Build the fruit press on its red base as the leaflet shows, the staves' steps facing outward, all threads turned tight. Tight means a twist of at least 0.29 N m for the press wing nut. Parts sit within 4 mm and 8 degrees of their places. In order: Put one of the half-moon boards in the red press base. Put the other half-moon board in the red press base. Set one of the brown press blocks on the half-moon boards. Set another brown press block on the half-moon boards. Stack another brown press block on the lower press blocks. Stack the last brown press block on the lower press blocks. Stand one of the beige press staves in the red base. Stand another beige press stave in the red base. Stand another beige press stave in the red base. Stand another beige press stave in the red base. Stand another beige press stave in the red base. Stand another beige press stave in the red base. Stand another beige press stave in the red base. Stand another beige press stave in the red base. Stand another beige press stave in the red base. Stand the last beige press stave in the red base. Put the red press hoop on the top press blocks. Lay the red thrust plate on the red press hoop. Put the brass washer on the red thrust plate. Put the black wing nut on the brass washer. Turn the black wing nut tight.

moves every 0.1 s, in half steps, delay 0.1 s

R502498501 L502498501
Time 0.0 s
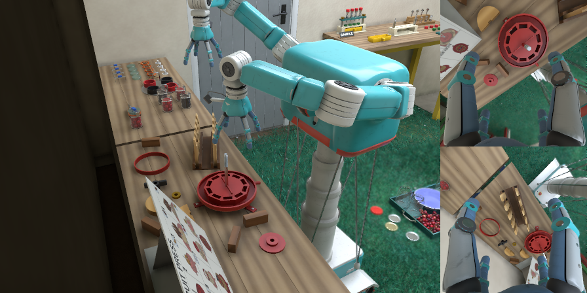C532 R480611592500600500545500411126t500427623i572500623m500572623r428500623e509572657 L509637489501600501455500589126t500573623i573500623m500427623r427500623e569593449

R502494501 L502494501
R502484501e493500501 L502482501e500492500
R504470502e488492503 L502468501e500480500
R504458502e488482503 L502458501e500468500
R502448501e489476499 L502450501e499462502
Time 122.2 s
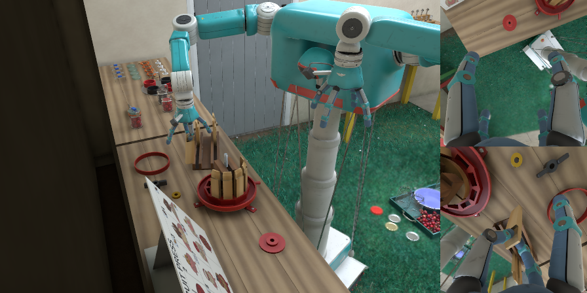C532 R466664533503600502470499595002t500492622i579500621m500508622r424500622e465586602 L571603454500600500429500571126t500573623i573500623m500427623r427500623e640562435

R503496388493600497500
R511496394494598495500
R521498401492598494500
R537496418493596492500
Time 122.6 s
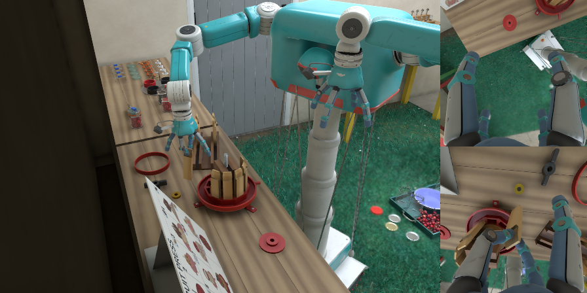C532 R466664511504600495534503594002t500492622i578500621m500508622r425500622e470591583 L571603454500600500429500571126t500573623i573500623m500427623r427500623e640562435

R556496443494596490500
R562496468496582489500
R558496486495562491500e503498495
R539498497496538494500e499494497
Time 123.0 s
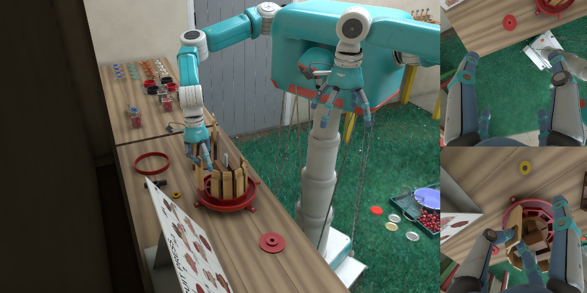C532 R478664496505599487589501546002t500492622i578500621m500508622r425500622e474594574 L571603454500600500429500571126t500573623i573500623m500427623r427500623e640562435

R519498502499518497500e499500502
Re500502500
hold
hold
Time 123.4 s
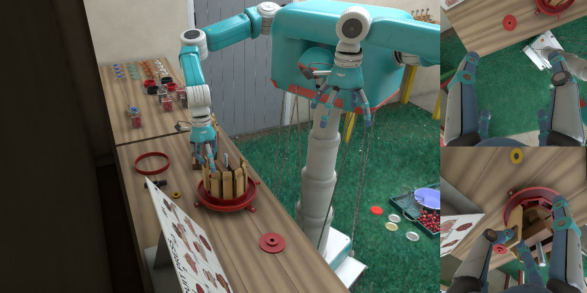C532 R482664496505599485594500535002t500492622i578500621m500508622r425500622e474593574 L571603454500600500429500571126t500573623i573500623m500427623r427500623e640561435

hold
hold
hold
R501496503
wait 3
R506504505501500498500
R511510510502500496500
R509512509
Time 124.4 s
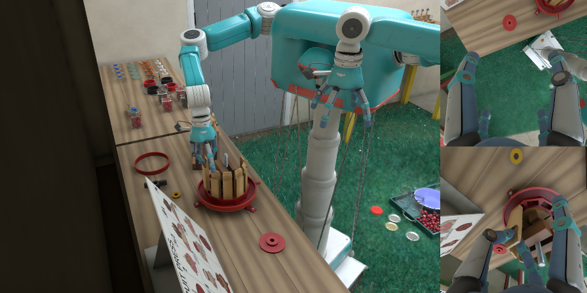C532 R482664496505599485594500535002t500492622i578500621m500508622r425500622e474593574 L571603454500600500429500571126t500573623i573500623m500427623r427500623e640562435

R505510504
R501510503
R501510503
R502506501
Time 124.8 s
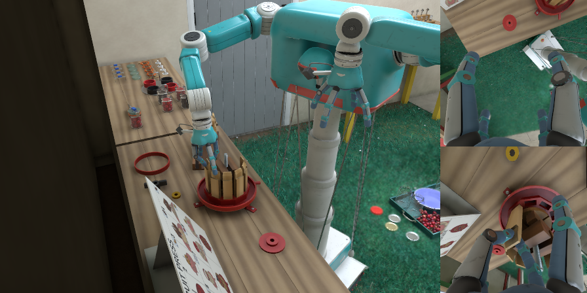C532 R483668498507599486594499535002t500492622i578500621m500508622r425500622e474595574 L571603454500600500429500571126t500573623i573500623m500427623r427500623e640562435

R502500501
hold
hold
R501512503t500508495i499500500m500488493
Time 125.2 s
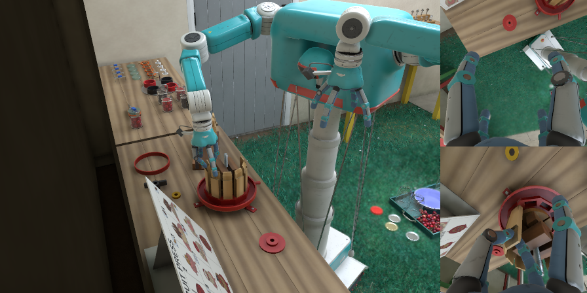C532 R483669498507599486594499535002t500492622i578500621m500508622r425500622e474596574 L571603454500600500429500571126t500573623i573500623m500427623r427500623e640562435

R501524503t500501500i499500500m500499500
R502520501t500498500i501500500m500501500
Rt500497500i501500500m500503500
R502490501t500497499m500503499
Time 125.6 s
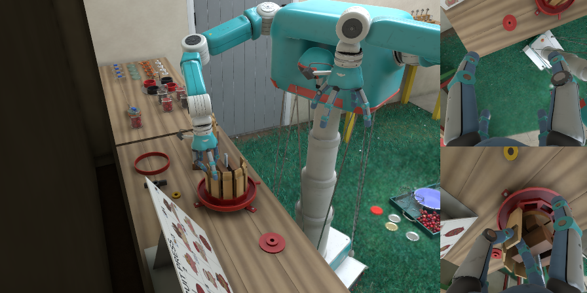C532 R483672498507599486594499535004t500491623i577500621m500509623r425500622e475598574 L571603454500600500429500571126t500573623i573500623m500427623r427500623e640562435

R501478503
R502454501t500499500i503500498m500502500r496500498
R500438504500496500500t500499501i509500494m500502501r488500494
R497444525499480502500t500499501i514500491r487500492
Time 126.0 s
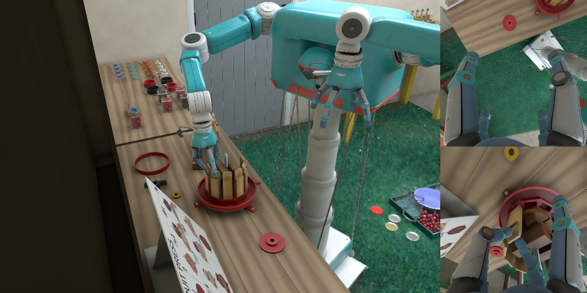C532 R483668498507599486594499535010t500488622i578500621m500512622r424500622e474595574 L571603454500600500429500571126t500573623i573500623m500427623r427500623e640562435

R493464548499458506500i513500491r489500493
R487482578499432511500t500499500i510500493m500501500r494500495
R483492600498412514500i506500495r494500496
R482496611498402514500
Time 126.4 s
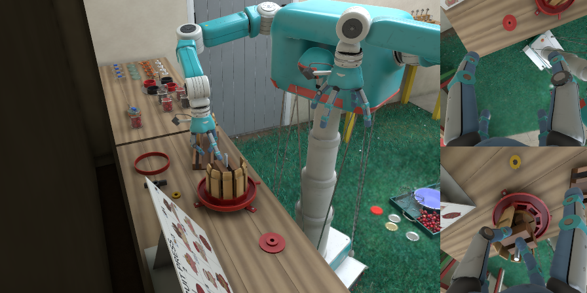C532 R481660507506599488579503561013t500487623i592500612m500513623r414500616e469589583 L571603454500600500429500571126t500573623i573500623m500427623r427500623e640562435

R481498613500398513500i502500498
R481498613501396512500i503500498r495500496
R481498613501396512500r495500496
R482498611502398510500e498466592
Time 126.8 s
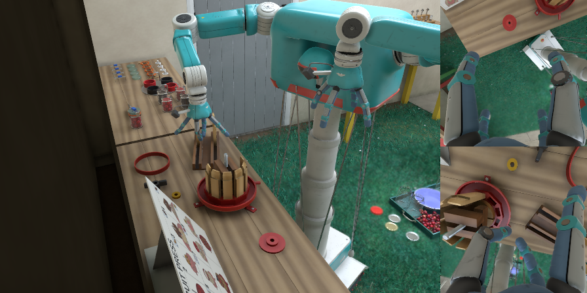C532 R477660532504600491515508599014t500486623i594500611m500513623r408500612e464585604 L571603454500600500429500571126t500573623i573500623m500427623r427500623e640562435

R482498611502398510500i501500499
R482496611503396508500
R482498611503398508500r499500499
R480498610502398505500
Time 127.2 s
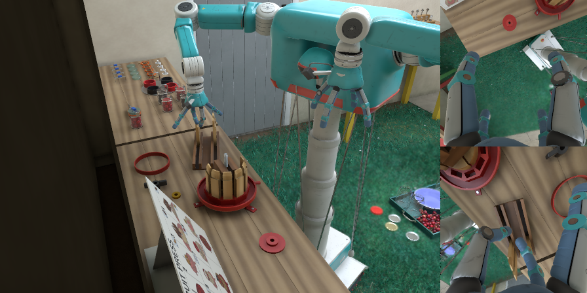C532 R473660556502600495442505581014t500486623i597500608m500513623r404500609e466578624 L571603454500600500429500571126t500573623i573500623m500427623r427500623e640562435

R481500609503398504500
R484514599505408504500
R488528581503424504500
R493538552502450501500
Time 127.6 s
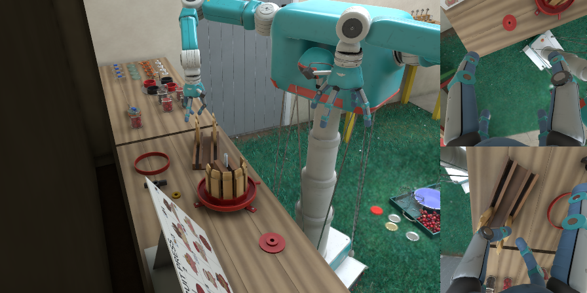C532 R470660577501600498404501529014t500486623i596500608m500513623r405500609e472572642 L571603454500600500429500571126t500573623i573500623m500427623r427500623e640562435

R497542525502476501500e498510499
R498528508
hold
R500498500500500500500
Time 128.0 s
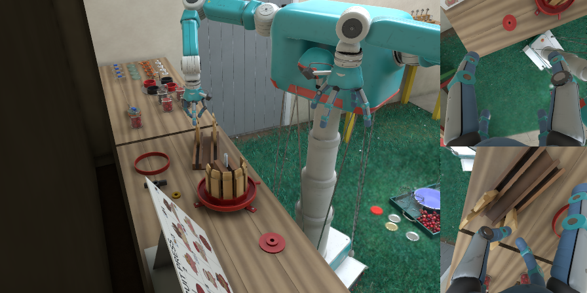C532 R468669586500600500400500498014t500486623i596500608m500513623r405500610e473573645 L571603454500600500429500571126t500573623i573500623m500427623r427500623e640562435

hold
hold
hold
hold
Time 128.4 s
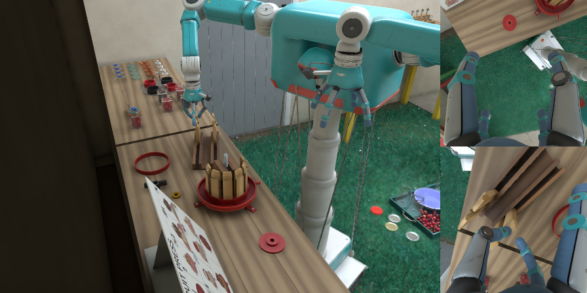C532 R468669586500600500400500498014t500486623i596500608m500513623r405500610e473573645 L571603454500600500429500571126t500573623i573500623m500427623r427500623e640562435

hold
R503498499
hold
hold
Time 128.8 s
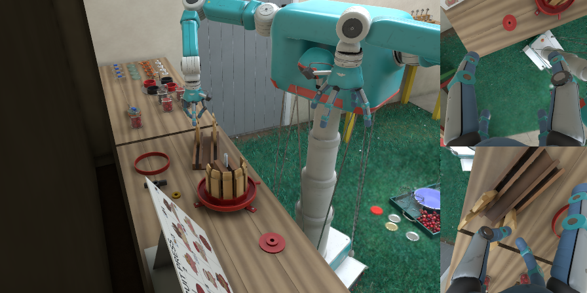C532 R468669586500600500400500498014t500486623i596500608m500513623r405500610e473573644 L571603454500600500429500571126t500573623i573500623m500427623r427500623e640562435

hold
R500518504t500498500m500502500
R499538506
R500538504t500499500
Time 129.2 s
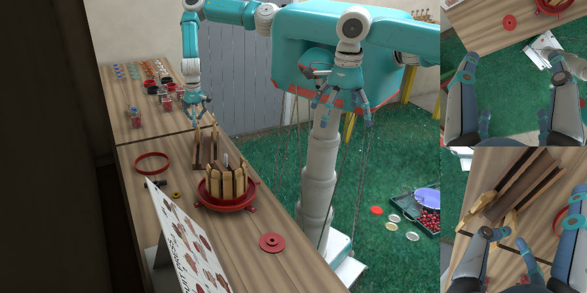C532 R468672587500600500400500498015t500486623i596500608m500514623r405500610e472574644 L571603454500600500429500571126t500573623i573500623m500427623r427500623e640562435

R501528503
R502514501
R502504501
hold
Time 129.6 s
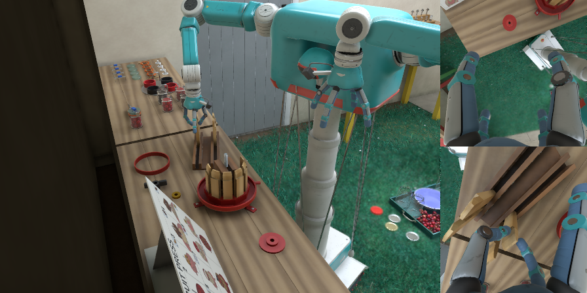C532 R468678587500600500400500498017t500485623i596500608m500515623r405500610e471578642 L571603454500600500429500571126t500573623i573500623m500427623r427500623e640562435

hold
Rt500505500m500495500
hold
Rt500505500m500495500
Rt500505500m500494500
Rt500505500m500495500
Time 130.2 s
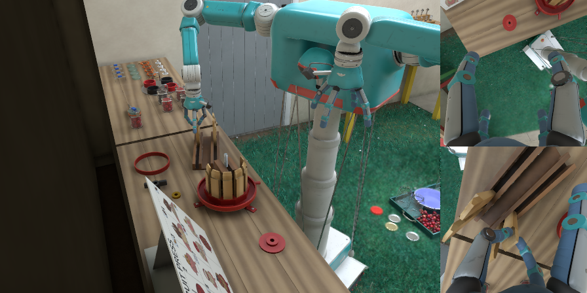C532 R468678587500600500400500498009t500489623i596500608m500511623r405500610e471578642 L571603454500600500429500571126t500573623i573500623m500427623r427500623e640562435

Rt500503500
Rt500505496i498500501m500490494r500500499
Rt500511492i495500504m500481487r502500502
Rt500516488i495500504m500475481r505500504
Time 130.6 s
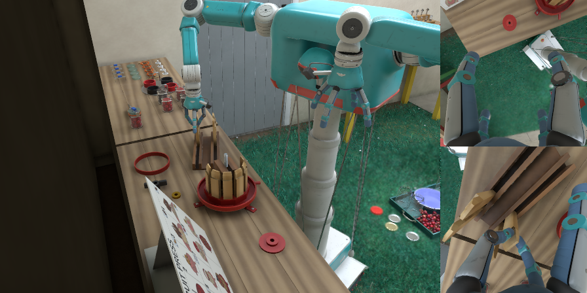C532 R468678587500600500400500498005t500492624i596500608m500510625r405500610e471578642 L571603454500600500429500571126t500573623i573500623m500427623r427500623e640562435

Ri495500504m500478483r506500504
R502484501t500516490i495500504m500478485r506500504
R502460501i495500504r506500504
R504442495500498500500i494500504r506500504
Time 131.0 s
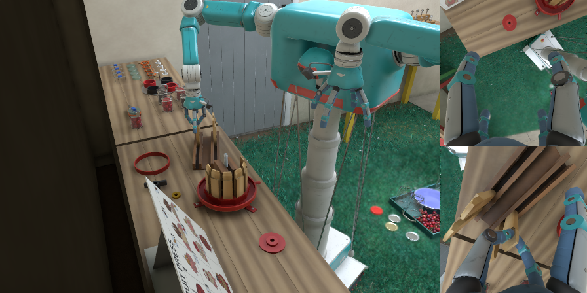C532 R468677587500600500400500498002t500492622i591500613m500508622r411500614e471578643 L571603454500600500429500571126t500573623i573500623m500427623r427500623e640562435

R511436486500494500500
R525448466500486500500i494500504m500477484r506500503
R545470439500474500500i494500503r505500503
R559488420500466500500e469520430
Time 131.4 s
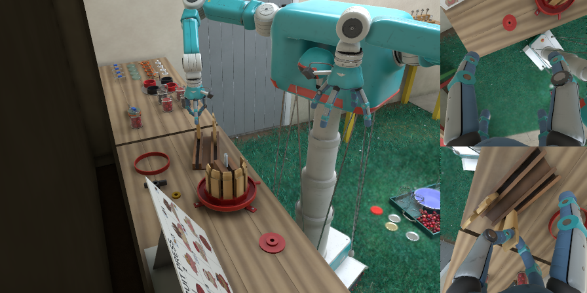C532 R471665583500600500400500493002t500492622i585500617m500508623r418500619e472573644 L571603454500600500429500571126t500573623i573500623m500427623r427500623e640562435

R565496411500464500500i494500503r504500502
R567498408500462500500i495500503r502500501
R569498407500460500500
R569496407500460500500r502500500
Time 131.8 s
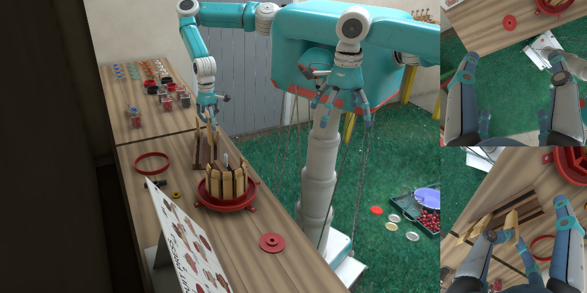C532 R482664567500600500405500470002t500492622i579500620m500508623r422500621e466579626 L571603454500600500429500571126t500573623i573500623m500427623r427500623e640562435

R569498407500462500500
R566498405498462499500e507522384
R562498403498462499500e516516383
R556496403499460502500e524510385
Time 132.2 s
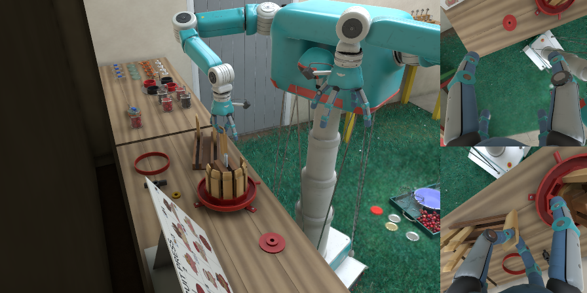C532 R498664543500600501420501441002t500492622i576500622m500508623r425500621e465585601 L571603454500600500429500571126t500573623i573500623m500427623r427500623e640561435

R548498401499460502500
R534498410500466500500
R521498433498476499500
R510496460498486499500
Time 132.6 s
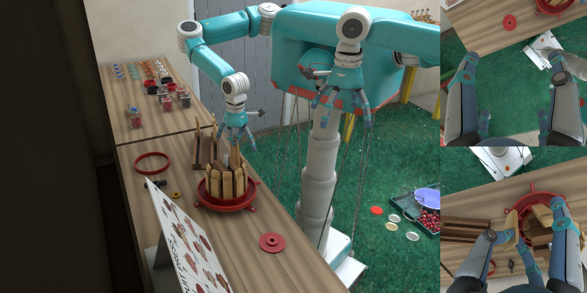C532 R508664524500600501437500422002t500492622i576500622m500508623r425500621e471587578 L571603454500600500429500571126t500573623i573500623m500427623r427500623e640562435

R502496486
hold
hold
hold
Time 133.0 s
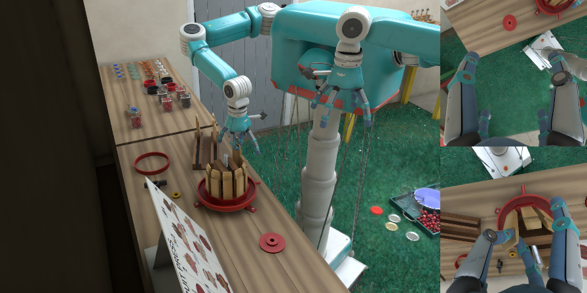C532 R509664516500600500445500417002t500492622i576500622m500508623r425500621e473588574 L571603454500600500429500571126t500573623i573500623m500427623r427500623e640562435

hold
hold
R501498503
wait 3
R501504494500498504500
R499510488498498508500
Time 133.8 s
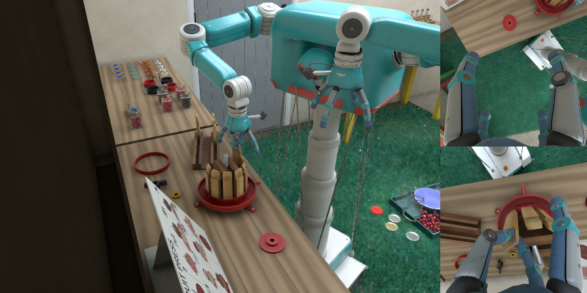C532 R509664516500600500444500417002t500492622i576500622m500508623r425500621e473588574 L571603454500600500429500571126t500573623i573500623m500427623r427500623e640562435

R500510491
R499508497498500504500
R501510503
R504510502500500500500
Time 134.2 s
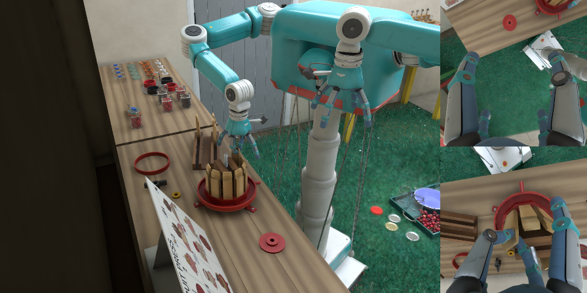C532 R509667514496600500445497416002t500492622i576500622m500508623r425500621e474589572 L571603454500600500429500571126t500573623i573500623m500427623r427500623e640562435

R502506501
hold
hold
hold
